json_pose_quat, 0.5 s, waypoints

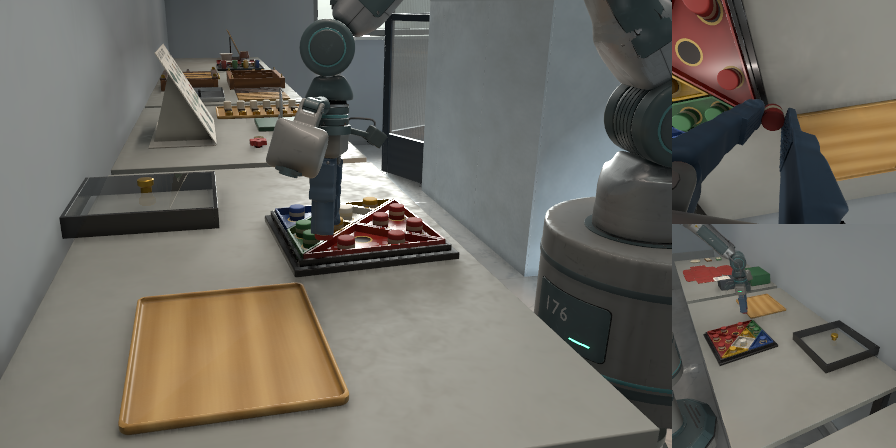R 519 -141 88, 7 8 -99, 57 81 10, 26. Base. Camera 854 653 394, -38 -86 -33, -91 41 0
{"arm": {"position": [0.519, -0.141, 0.088], "rotation": [0.021, 0.301, 0.952, 0.048], "gripper": 0.026}, "base": [0.000, 0.000, 0.000]}

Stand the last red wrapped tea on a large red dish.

{"arm": {"position": [0.419, -0.221, 0.087], "rotation": [0.017, 0.301, 0.952, 0.043], "gripper": 0.020}}
